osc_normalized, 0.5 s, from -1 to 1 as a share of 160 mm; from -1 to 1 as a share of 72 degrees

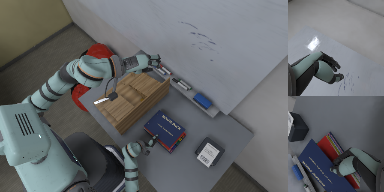R 481 -198 838, 100 7 -5, -3 -23 -97, 0, tips 14 34 104, 18 44 105, 4 43 105. L 539 -131 1405, 63 -8 -78, -66 46 -59, 15, tips 12 -25 104, 18 -53 106, 3 -53 105. Base. Camera 308 -381 1872, 26 37 -89, 73 -68 -8

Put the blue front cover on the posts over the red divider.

[-0.004, -0.010, -0.014, 0.000, 0.000, 0.000, 1.00, 0.000, 0.000, 0.000, 0.000, 0.000, 0.000, 0.000, 0.000, 0.000, 0.000, 0.000, 0.000, 0.000, 0.000, 0.000, 0.62, 0.000, 0.000, 0.000, 0.000, 0.000, 0.000, 0.000, 0.000, 0.000, 0.000, 0.000, 0.000]
